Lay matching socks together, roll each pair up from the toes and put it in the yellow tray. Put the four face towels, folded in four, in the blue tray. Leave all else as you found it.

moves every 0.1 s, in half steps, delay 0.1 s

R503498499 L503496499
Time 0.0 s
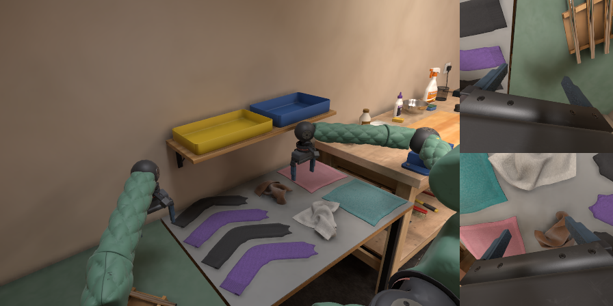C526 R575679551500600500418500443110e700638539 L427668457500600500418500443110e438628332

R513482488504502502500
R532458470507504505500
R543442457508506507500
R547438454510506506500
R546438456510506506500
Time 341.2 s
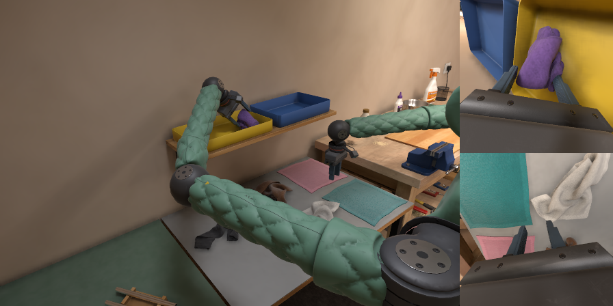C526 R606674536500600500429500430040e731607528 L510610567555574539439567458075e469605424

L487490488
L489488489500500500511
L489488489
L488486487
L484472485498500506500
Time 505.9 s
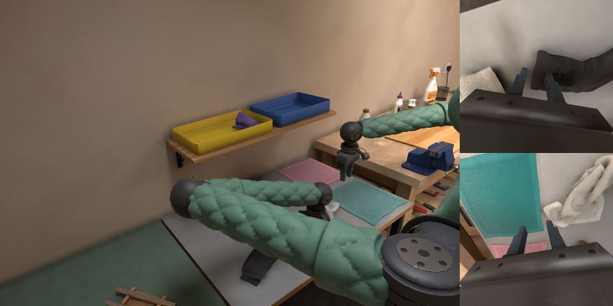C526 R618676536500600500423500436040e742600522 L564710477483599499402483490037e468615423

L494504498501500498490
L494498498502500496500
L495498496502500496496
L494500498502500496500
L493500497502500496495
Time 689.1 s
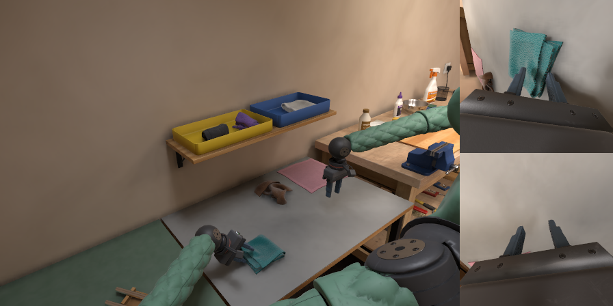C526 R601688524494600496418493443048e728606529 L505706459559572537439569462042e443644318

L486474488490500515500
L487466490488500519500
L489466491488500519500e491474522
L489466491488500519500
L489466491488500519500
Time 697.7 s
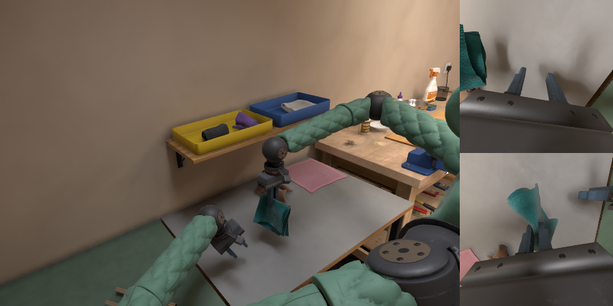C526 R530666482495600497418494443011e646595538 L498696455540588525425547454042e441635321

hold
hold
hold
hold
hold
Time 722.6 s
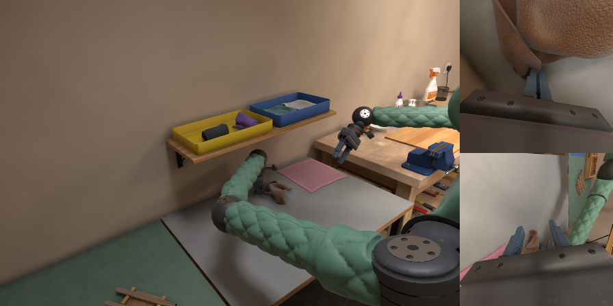C526 R605651533442571459442429460050e756609512 L524713571500599516500516401004e492644440

L495460474483506500500
L492446471478508500500
L494450467478510500500e517468522
L492462449487520501500
L491480432495530502500
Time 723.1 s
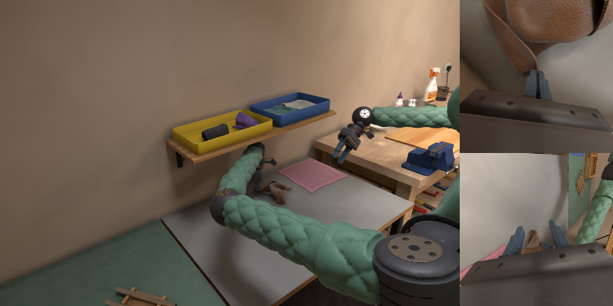C526 R605651533442571459442429460050e756609512 L523704565500600502493502400004e492638441

L489488422497536501500
L490488423498538499500
L492490423498540499500
L492490423498540499500e459498457
L492488423498540499500e460496456
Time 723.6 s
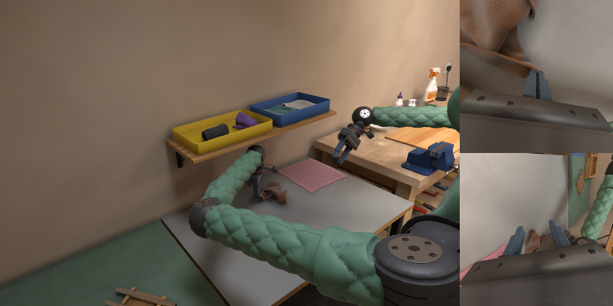C526 R605651533442571459442429460050e756609512 L521701546500600501460501408004e477638428

L491488425500538500500e462494456
L494490429500536500500
L496488436498534499500
L498488441498534499500
L499488444500534500500
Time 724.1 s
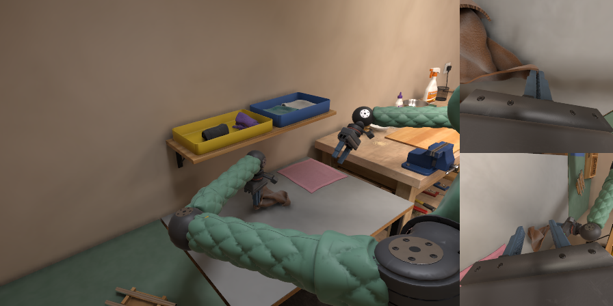C526 R605651533442571459442429460050e756610512 L519699528500600501433500426004e465635414

L500488442500534500500
L497488443498532499500
L498488441498534499500
L498488441500534500500
L497490443500532500500e480490468
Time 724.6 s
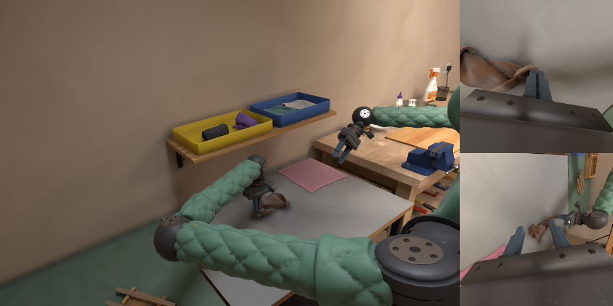C526 R605651533442571459442429460050e756610512 L519696513500600501414500450004e457634403

L498486445500534500500
L499466454500536500500
L499446465500538500500
L501434472498538499500
L501434472498538499500
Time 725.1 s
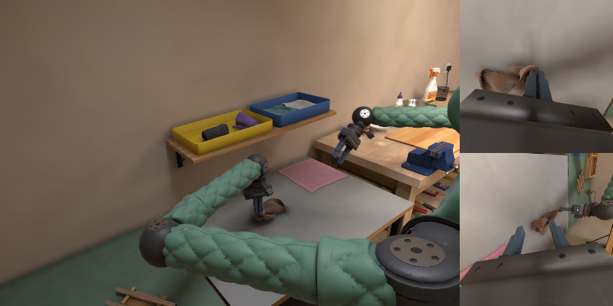C526 R605651533442571459442429460050e756610512 L518688502500600501402500480004e452629394

L501432472500538500500
L501432472500538500500e492464493
L501436472500538500500
L501434472500538500500
L501436470500538500500
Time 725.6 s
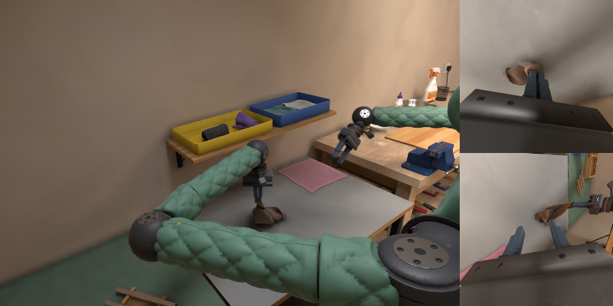C526 R605651533442571459442429460050e756609512 L518671495500600501401500515004e448619390

L501432472500538500500
L498424478500536500500
L500418485499534502500e501460507
L503414486499534502500e503460510
L503414486498534499500e503462508
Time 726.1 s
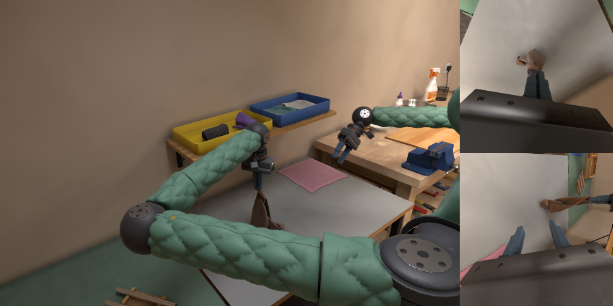C526 R605651533442571459442429460050e756610512 L519652490500600501411499546004e446610386

L501410487500534500500e502464505
L499412487500532500500e505464509
L502414486500532500500e505468509
L502412486500534500500e507462509
L502412486500534500500e508452507
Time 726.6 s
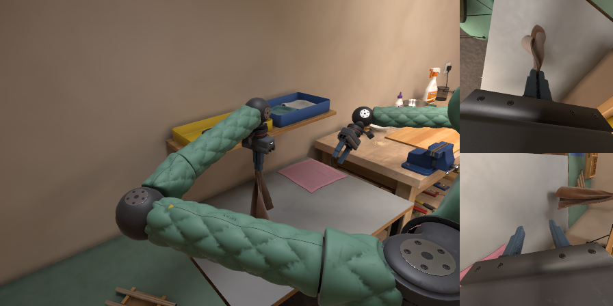C526 R605651533442571459442429460050e756610512 L519629487500600501429499570004e447599386

L501420487500532500500e507436499
L500446489500520500500e506452500
L500480494e503484503
hold
hold
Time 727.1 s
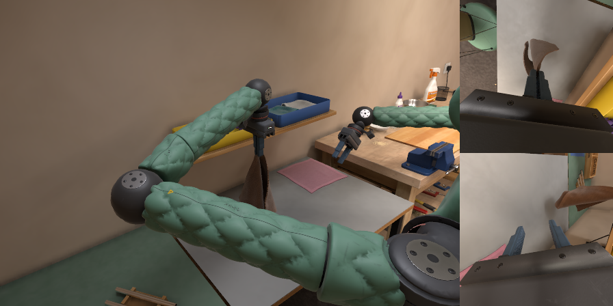C526 R605651533442571459442429460050e756609512 L519616485500600501442500582004e447587384

L499498497500502500500
hold
hold
hold
hold
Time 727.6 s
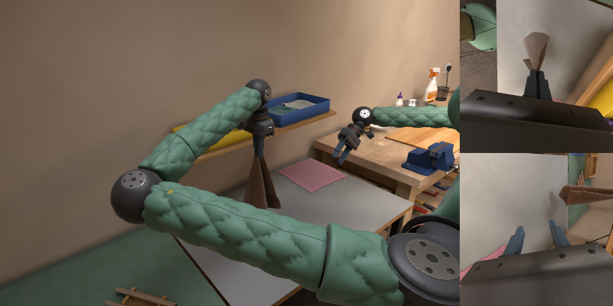C526 R605651533442571459442429460050e756609512 L519616485500600500443500582004e447587384

hold
hold
hold
hold
hold
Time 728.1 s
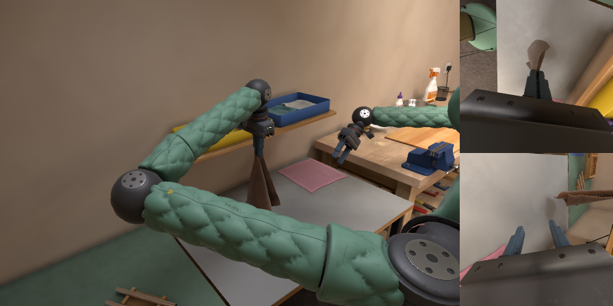C526 R605651533442571459442429460050e756609512 L519616485500600500443500582004e447587384

hold
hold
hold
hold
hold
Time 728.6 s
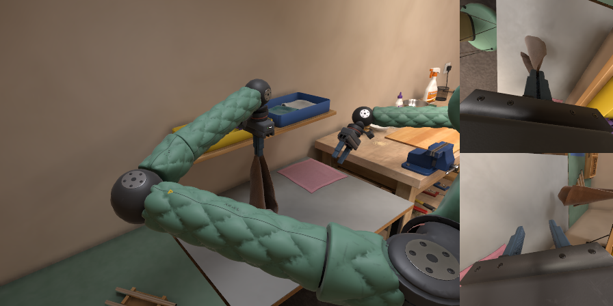C526 R605651533442571459442429460050e756609512 L519616485500600500443500582004e447587384

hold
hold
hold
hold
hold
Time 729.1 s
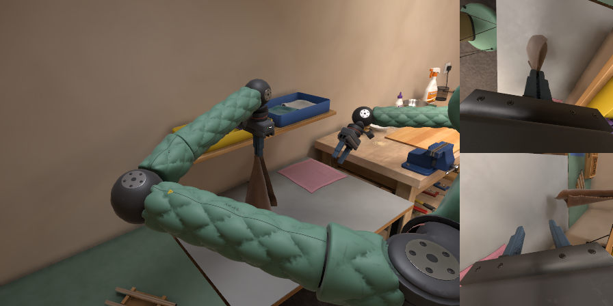C526 R605651533442571459442429460050e756609512 L519616485500600500443500582004e447587384

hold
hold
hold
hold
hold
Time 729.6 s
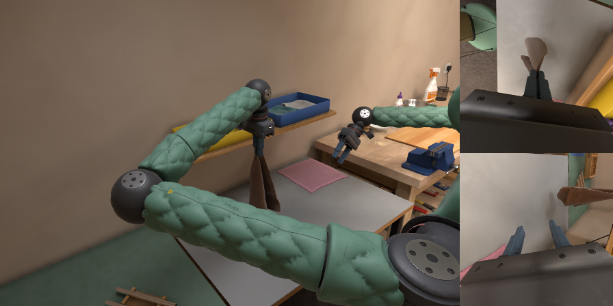C526 R605651533442571459442429460050e756609512 L519616485500600500443500582004e447587384

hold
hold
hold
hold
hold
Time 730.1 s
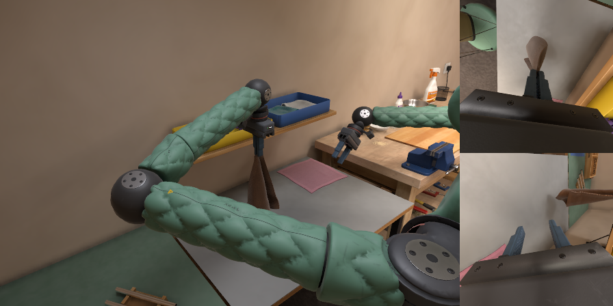C526 R605651533442571459442429460050e756609512 L519616485500600500443500582004e447587384

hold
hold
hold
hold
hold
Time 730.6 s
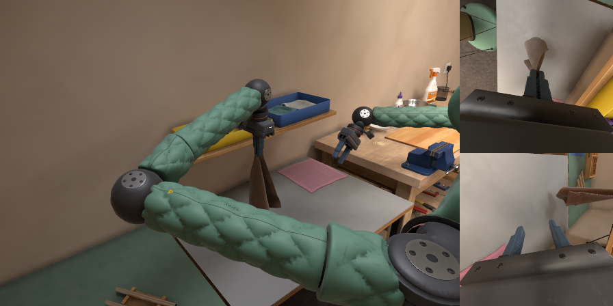C526 R605651533442571459442429460050e756609512 L519616485500600500443500582004e447587384

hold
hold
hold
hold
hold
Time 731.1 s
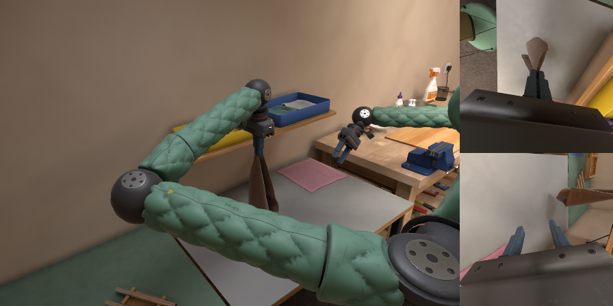C526 R605651533442571459442429460050e756609512 L519616485500600500443500582004e447587384

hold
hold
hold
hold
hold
